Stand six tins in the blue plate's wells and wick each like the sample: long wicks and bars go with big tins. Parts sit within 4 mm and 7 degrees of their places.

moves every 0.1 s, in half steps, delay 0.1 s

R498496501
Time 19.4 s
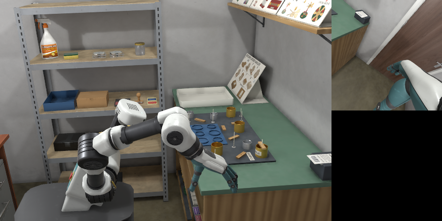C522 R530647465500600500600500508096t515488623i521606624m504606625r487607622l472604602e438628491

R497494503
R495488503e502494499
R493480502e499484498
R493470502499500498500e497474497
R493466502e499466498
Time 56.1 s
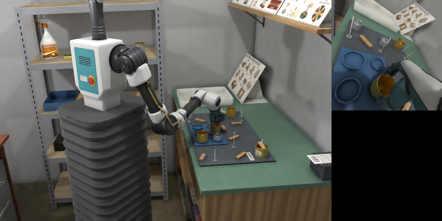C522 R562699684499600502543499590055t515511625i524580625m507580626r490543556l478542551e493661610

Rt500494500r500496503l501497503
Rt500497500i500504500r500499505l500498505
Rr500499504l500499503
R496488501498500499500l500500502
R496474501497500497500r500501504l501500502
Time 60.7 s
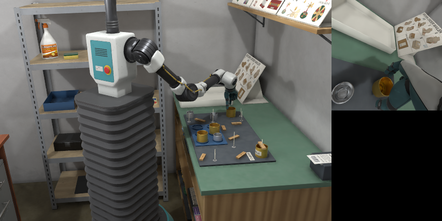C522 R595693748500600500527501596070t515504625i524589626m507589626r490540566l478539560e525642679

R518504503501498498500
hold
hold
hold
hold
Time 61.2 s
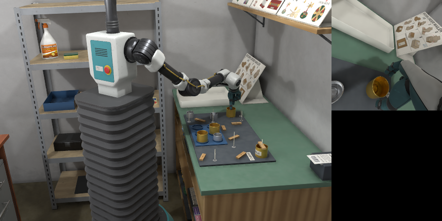C522 R597693748500600500526500597070t515504625i524589626m507589626r490540566l478539560e527640681

R496506501t500501500m500499500
R498514501t501506500i500497500m500497499r500500499l501500498
R496524501t500501500i500499500m500499500r500500501l501500500
R498526501t500505500i500497500m500497500r500500499l500500499
R496522501t500501500i500499500m500499500r500500501l500500501
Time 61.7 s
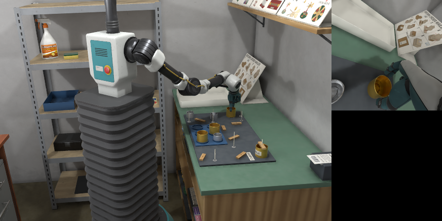C522 R597699748500600500526500597064t515507625i524587626m507587625r490540566l479539559e526639682

R498514501t500506500i500497500m500496500r500500499l500500499
Rt500498500i500501500m500501500r500500501l500500501
Ri500501500m500501500
R496496499
hold
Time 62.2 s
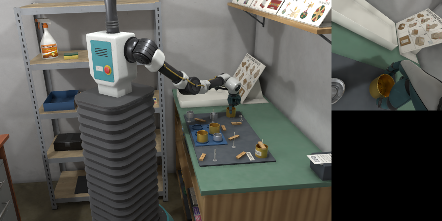C522 R597701748500600500526500597064t515507625i524586626m507586625r491540566l479539560e527638683

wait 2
Rt500504500i500496500m500495500
hold
Rt500504500i500496500m500495500
Rt500504500i500495500m500495500
Rt500504500i500495500m500495500
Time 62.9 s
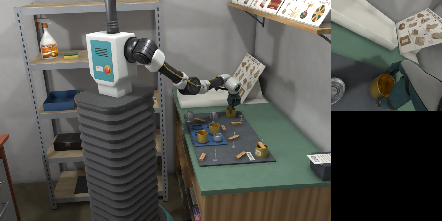C522 R597701748500600500526500597055t515511625i524581626m507580625r490540566l479539560e526638683

Rt500499500i500495500m499500500
Rt500503500i500499500m500499500l500500499
Rt501508499i500498499m500497499r500500497l500500497
R496492499t501511499m500496499l501500497
R495480494i499496499m500495499r500500497
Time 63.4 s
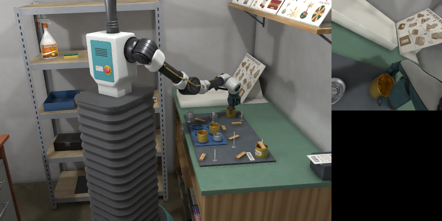C522 R597701748500600500526500597052t515512624i524580625m506579625r491540564l479539558e526639683

R494468484i499494500r500500497l501501497
R490464457502498501500
R479470429502496501500i500495500r499500497l500500498
R472478406500494500500t500509499m500495499r499500497l500500498
R462486395500494500500
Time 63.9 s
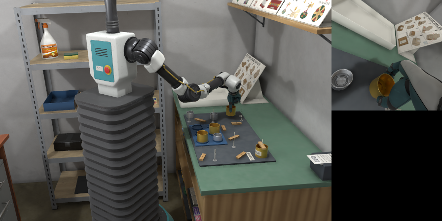C522 R595695738501600500525499597052t515512624i524580625m506579625r490540560l479540554e525645672

R453492392499492502500r500501497l500501498
R443496397499492502500
R427498407499492502500
R415498422499492502500r500501499l500501499
R399498441499492502500
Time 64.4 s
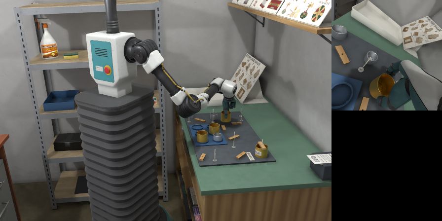C522 R579694711501600500518500598052t515512624i524580625m506579625r490541557l478541552e521647629

R390498457501494502500
R383498473499494502500r500502499
R386498485500492500500
R393500495500492500500
R408502500499494502500
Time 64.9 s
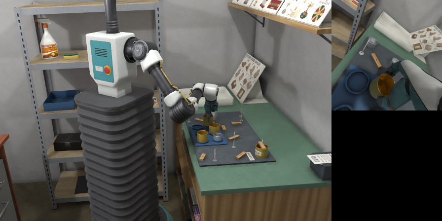C522 R551694703501600501512499599052t515512624i524580625m506579625r490543556l478542551e510645609

R430508504499496502500
R453512505
R476508503
hold
hold
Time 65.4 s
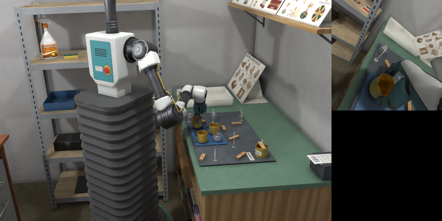C522 R540696703501600500510499600052t515512624i524580625m506579625r490543556l478542551e500651610

hold
R499498502
hold
R499500504
hold
hold
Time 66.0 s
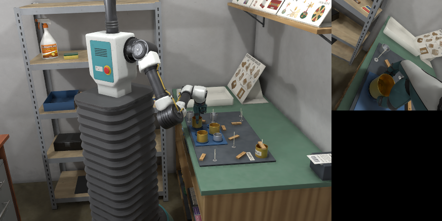C522 R540696703500600500510500600052t515512624i524580625m506579625r490543556l478542551e500651610

hold
R501504502
R501508502
R501512502
R499514502
hold
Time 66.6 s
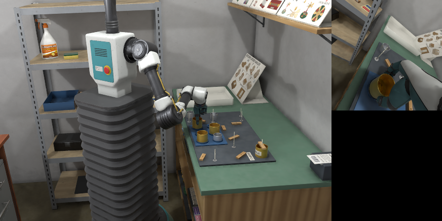C522 R541698704500600500510500600052t515512624i524580625m506579625r490543556l478542551e499652611

hold
hold
R499498502t501507500i499496500m500496500
Rt500502500i500499500m500499500
Rt500499500i500501500m500501500
Rt500497500i500503500m500503500
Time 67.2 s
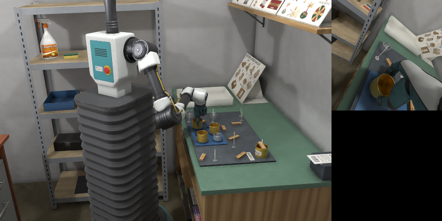C522 R541699704500600500510500600054t515511624i524580626m506580626r490543556l478542551e498652611

Rt500495500i500505500m500505500
Rt500495500i500506500m500507500r500498504l501498502
Rt500497500i500504500m500505500l500499503
Rr500498507l500498506
R499496504r500500504
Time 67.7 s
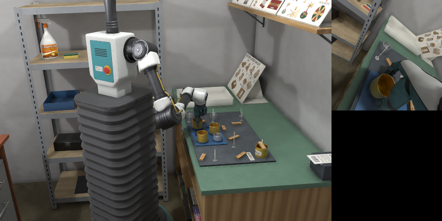C522 R541699703500600500510500600065t515506624i524587626m506587625r490541561l478540555e498652611

R499482504r500500504l500500503
R499466504500498500500t500501500l501500502
R500454513500494500500r500500502
R504452528498490499500
R508464557498480499500r500499501l500500501
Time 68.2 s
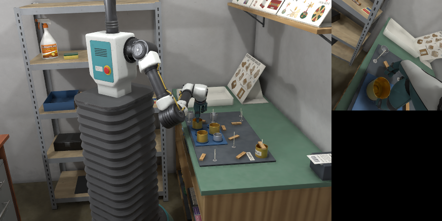C522 R541692706501600500506500600065t515507624i524587626m506587625r490541565l479539559e503651612

R510480580500470500500r500499501
R507492594500464500500
R501494596500464500500
R489496595500464500500
R479500592500464500500
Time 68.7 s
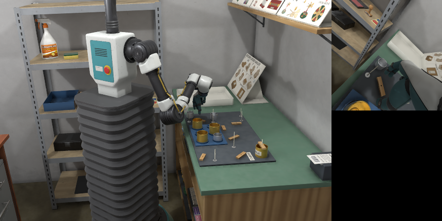C522 R542689728500600500477500597065t515507624i524587626m506587625r490540566l479539560e501662646

R470506587500464500500
R465512581500464500500
R465520569500468500500
R469528555501472498500
R480532534501478498500
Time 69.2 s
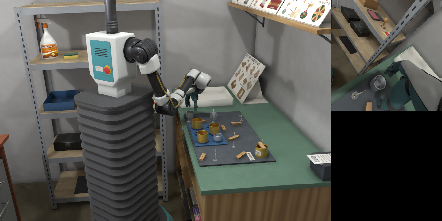C522 R534694748500600500449500586065t515507624i524587626m506587625r490540566l479539560e495661673

R489528516500484500500
R496516505
hold
hold
hold
hold
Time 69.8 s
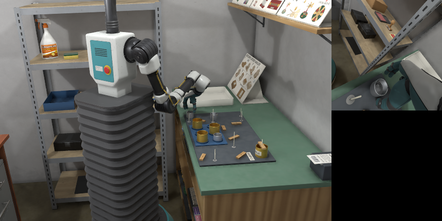C522 R533698750500600500443500582065t515507624i524587626m506587625r490540566l479539560e495660676

hold
hold
R497496497
hold
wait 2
R500514500t500505500i500496500m500495500
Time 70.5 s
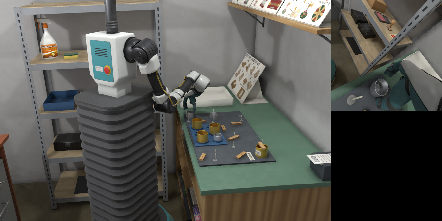C522 R533698749500600500443500582065t515507624i524587626m506587625r490540566l479539560e495660675

R500528500
R498534499t500505500i500496500m500495500
R498526499t500502500i500499500m500499500
R498514499t500506500i500497500m500497500r500500498l500500499
Rt500501500i500499500m500498500r499500500l501500500
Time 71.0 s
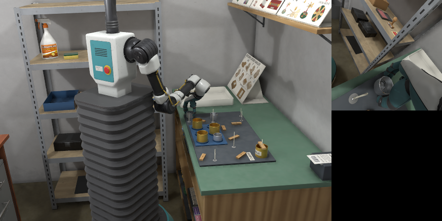C522 R533705749500600500443500582055t515512624i524583626m506582626r490540566l479539560e494660675

Rt500505499i500496499m500496499r500500499l500500499
Rt500498500i500499500m500501500r500500501l500500501
Rm500501500
Rt500504500i500495500m500495500
R498498501t500505500i500495500m500495500
Ri500495500m500495500
Rt500504500i500495500m500495500
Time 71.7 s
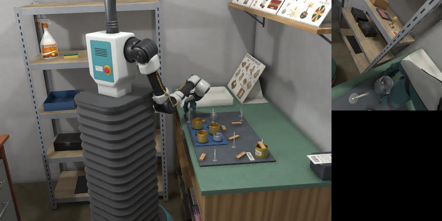C522 R533706749500600500443500582043t515518624i524576625m506575625r490540566l478539560e494660675

Rt500499500i500499500m500495500
Rt500502500i500499500m500499500l500500499
Rt500508499i499497499m500498499r500501498l501500498
Rt500511498i499496499r500500497l501500497
R498488499i499495500m500496499r500500497
R499474498i500495500r500500497l501500497
R502454492501498498500t501508499i500494499m500495499r500500497
